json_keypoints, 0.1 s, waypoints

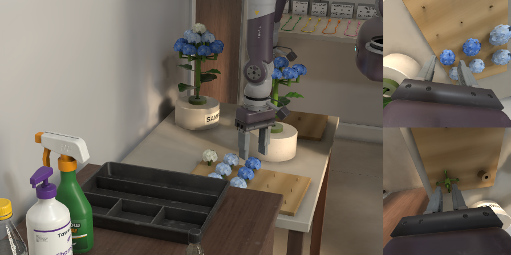R 441 -283 806, -1 0 -100, 0 100 0, 26. L 373 174 792, 0 0 -100, 63 77 0, 53. Base. Camera 88 1640 1446, 28 -89 -37, -95 -30 2
{"right": {"points": [441.7, -282.9, 925.8, 440.9, -305.6, 805.8, 440.9, -260.0, 805.8]}, "left": {"points": [373.6, 174.4, 912.1, 396.7, 202.8, 792.1, 350.1, 146.0, 792.2]}, "base": [0.0, 0.0, 0.000]}

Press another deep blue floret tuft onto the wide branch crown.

{"right": {"points": [440.7, -282.7, 925.8, 440.6, -305.6, 805.9, 440.6, -260.0, 805.8]}, "left": {"points": [373.4, 175.7, 902.5, 396.8, 203.7, 782.4, 350.2, 146.9, 782.5]}, "base": [0.2, -0.1, 0.000]}
